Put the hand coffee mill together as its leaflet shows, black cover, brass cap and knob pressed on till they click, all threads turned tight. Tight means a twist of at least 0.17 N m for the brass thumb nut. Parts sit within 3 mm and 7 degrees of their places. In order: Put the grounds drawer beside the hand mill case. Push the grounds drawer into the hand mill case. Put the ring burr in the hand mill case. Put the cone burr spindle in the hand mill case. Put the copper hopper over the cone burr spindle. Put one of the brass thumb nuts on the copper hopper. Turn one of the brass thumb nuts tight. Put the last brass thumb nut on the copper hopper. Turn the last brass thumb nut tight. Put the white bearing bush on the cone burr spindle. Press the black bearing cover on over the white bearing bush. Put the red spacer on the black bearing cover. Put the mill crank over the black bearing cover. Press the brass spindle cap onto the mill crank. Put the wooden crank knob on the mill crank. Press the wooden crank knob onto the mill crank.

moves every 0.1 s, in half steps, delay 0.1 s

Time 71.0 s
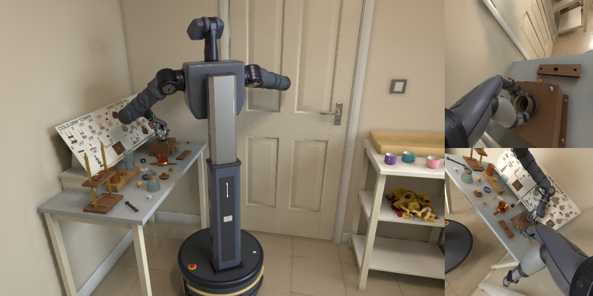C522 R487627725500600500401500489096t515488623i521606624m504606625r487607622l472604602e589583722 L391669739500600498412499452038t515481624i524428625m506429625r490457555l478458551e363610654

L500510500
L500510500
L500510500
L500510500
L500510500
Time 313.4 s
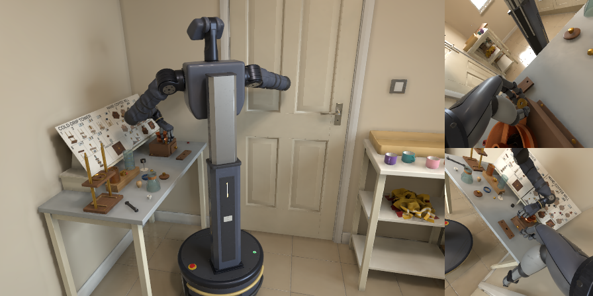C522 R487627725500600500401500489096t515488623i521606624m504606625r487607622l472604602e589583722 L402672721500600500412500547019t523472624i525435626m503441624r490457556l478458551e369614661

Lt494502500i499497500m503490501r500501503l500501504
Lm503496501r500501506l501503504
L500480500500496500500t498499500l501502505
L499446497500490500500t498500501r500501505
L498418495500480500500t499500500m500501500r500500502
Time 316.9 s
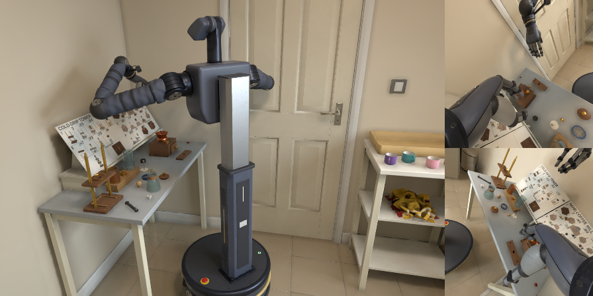C522 R465626702500600500409500458096t515488623i521606624m504606625r487607622l472604602e566583732 L386588662500600500446500416028t515475624i524431626m506432625r490459566l478461559e358583583

R500500500 L501500498 B465497578
B466497575
B468498571
B471498565
B474498559
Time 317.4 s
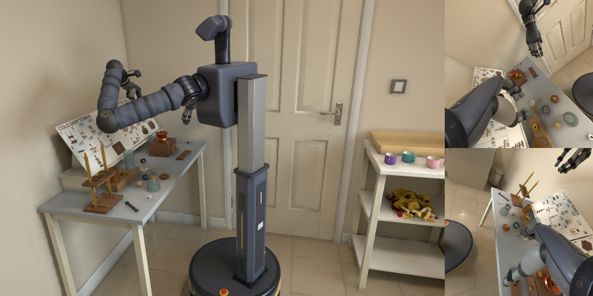C522 R454626676500600500425500434096t515488623i521606624m504606625r487607622l472604602e541583734 L389588615500600500472500404028t515475624i524431626m506432625r490459566l478461559e385582531

L499500506 B478498551
B482499540
B486499529
B491499519
L500500504 B496499509
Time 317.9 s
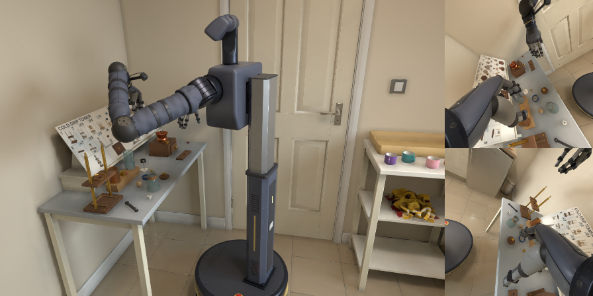C522 R450626661500600500437500423096t515488623i521606624m504606625r487607622l472604602e526583731 L397588590500600500488500401028t515475624i524431626m506432625r490459566l478461559e409583505

R500502504
hold
L499500502
hold
hold
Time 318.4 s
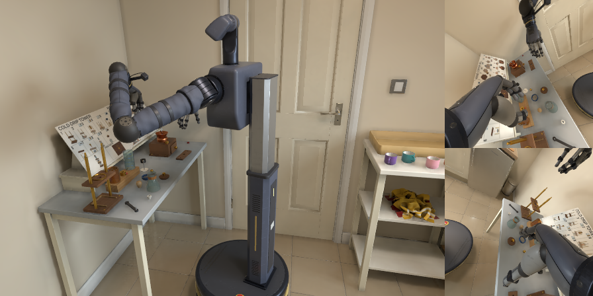C522 R450627661500600500437500422096t515488623i521606624m504606625r487607622l472604602e525583731 L397588590500600500489500401028t515475624i524431626m506432625r490459566l478461559e411583503

L503534495500488500500t500503500i500497499m500496500 B500500500
L504570493500474500500
L505592491500466500500i500497500m500497500
L506598489500464500500
L506600489502462501500
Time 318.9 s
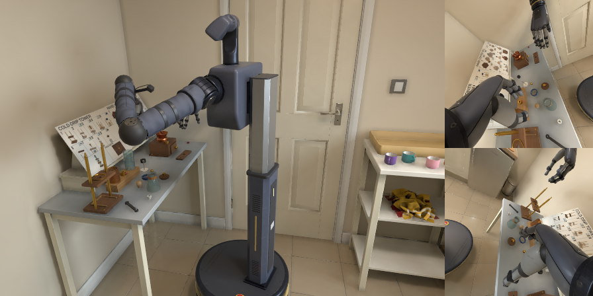C522 R450627661500600500437500422096t515488623i521606624m504606625r487607622l472604602e525583731 L398604588501600500509500400034t515478624i524428625m506428625r490459566l478461559e418582495

L505600491501462503500
L505602491499462502500
L506602489500462500500
L506600489502462501500
L506600489502462501500
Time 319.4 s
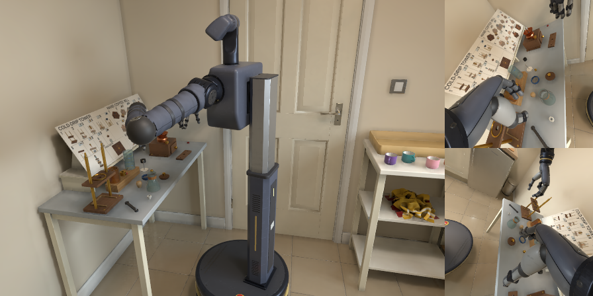C522 R450627661500600500437500422096t515488623i521606624m504606625r487607622l472604602e525583731 L399632585501600500543500410035t515478624i524428625m506428625r490459566l478461559e427579486

L506602489500462500500
L506602489499462502500
L503602490499462502500
L503602490499462502500
L506604489499462502500
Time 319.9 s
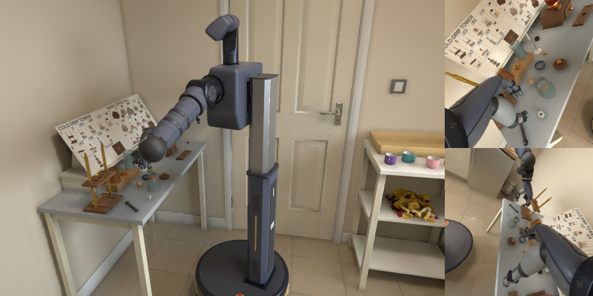C522 R450627661500600500437500422096t515488623i521606624m504606625r487607622l472604602e525583731 L400659583501600501572500431035t515478624i524428625m506428625r490459566l478461559e435595487

L506602489499464502500
L504592493499472502500
L502578496499480502500
L501546498
hold
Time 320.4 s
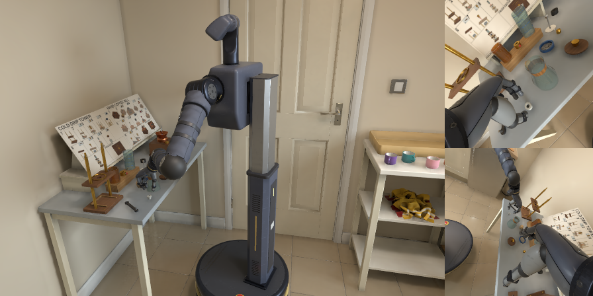C522 R451627661500600500437500422096t515488623i521606624m504606625r487607622l472604602e525583731 L402684581500600500588500452035t515478624i524428625m506428625r490459566l478461559e449615494

hold
hold
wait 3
L496518500
L493538501
L495542502
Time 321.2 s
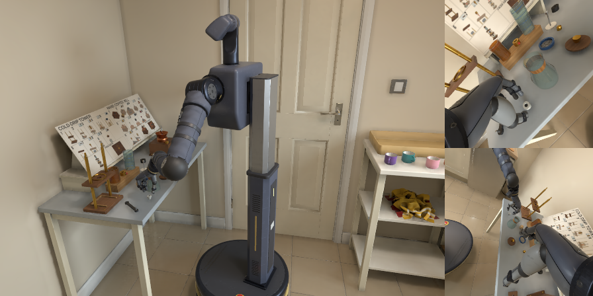C522 R451627661500600500437500422096t515488623i521606624m504606625r487607622l472604602e525583731 L401687581500600500588500452035t515478624i524428625m506428625r490459566l478461559e451617495

L497536501
L498520499
L500506500
hold
Lt500496500i500505500m500504500
Lm500505500
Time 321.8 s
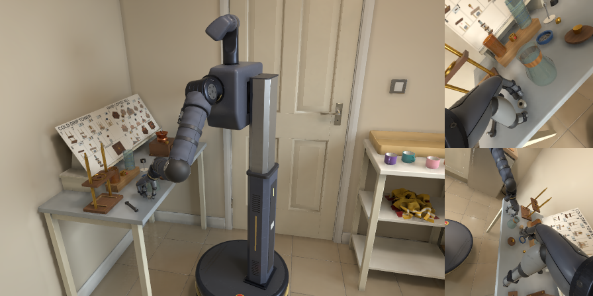C522 R451627661500600500437500422096t515488623i521606624m504606625r487607622l472604602e525583731 L400693581500600500588501452035t515478624i524428625m506428625r490459566l478461559e452620498

L500500500t500496500i500505500
Lt500497500i500506500m500505500
Lt500497500i500505500m500505500
Lt500497500i500506500m500505500
Lt500497500i500506500m500505500
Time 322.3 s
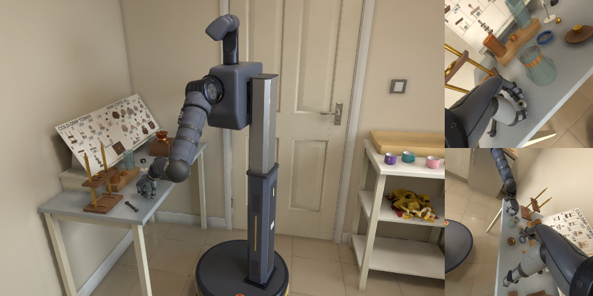C522 R450627661500600500437500422096t515488623i521606624m504606625r487607622l472604602e525583731 L400693581500600500588501452020t515472624i524437626m506436625r490459566l478461559e452620498

Lt500497500i500506500m500505500
Lt500496500i499506500m500505500
Lt500499500i499502500m500501500
Lt500494499i499503499m500501499r500500499l500500499
Lt501489497i499504498m500503498r500500497l501500497
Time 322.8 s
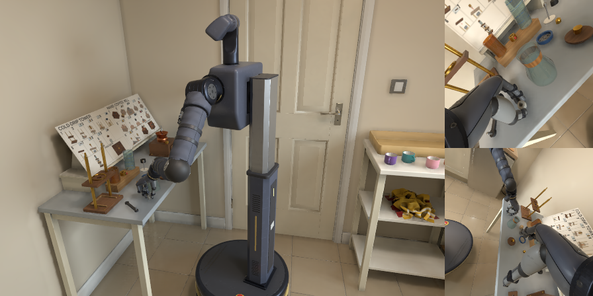C522 R451627661500600500437500422096t515488623i521606624m504606625r487607622l472604602e525583731 L400693581499600500588501452015t515471625i524442626m506441626r490459566l478461559e452620498

Lt501487496i499505497m500505497
Lt501489497r500500497l501499497
L500498500t501488497i499508498m499507498r500500497l501500498
L500488500r500500497l500500498
L500476500r500500497l500500498
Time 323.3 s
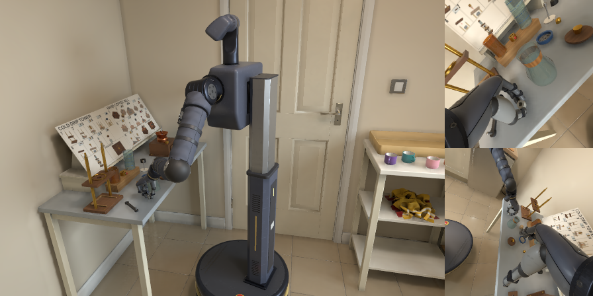C522 R450627661500600500437500422096t515488623i521606624m504606625r487607622l472604602e525583731 L400693581500600500588500452013t515469624i524442625m506440625r490459562l479460556e452620498

L500470500
L500472500i498506498r500499497l500499498
L500482500499500497500
hold
L500500500500500500500r499499498l500499499
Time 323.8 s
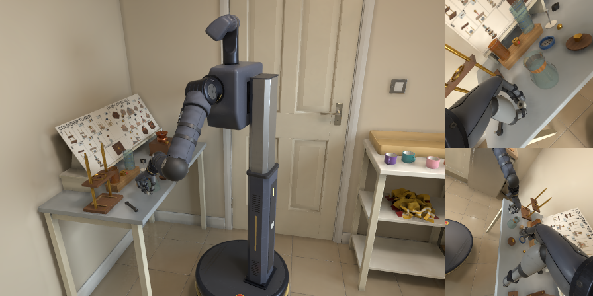C522 R451627661500600500437500422096t515488623i521606624m504606625r487607622l472604602e525583731 L400687581500600500588500452012t515470624i524443626m506441626r490459558l479460553e450618496

L500500500
hold
L499494502
L496466507500506500500
L494434515500512500500e462466486
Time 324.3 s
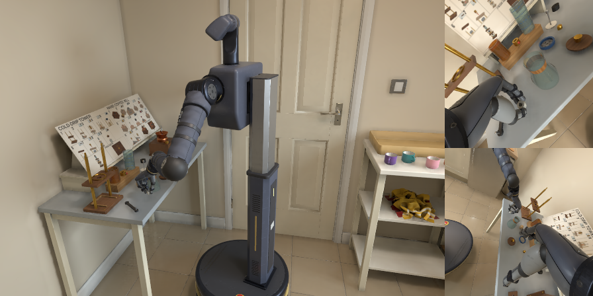C522 R451627661500600500437500422096t515488623i521606624m504606625r487607622l472604602e525583731 L400685581500600500587500451012t515470624i524443626m506441626r490458556l478459552e450618496

L490412522500520500500e448456488
L488402527500524500500e443456492
L487398529500526500500
L488398530501526498500
L488400530501526498500
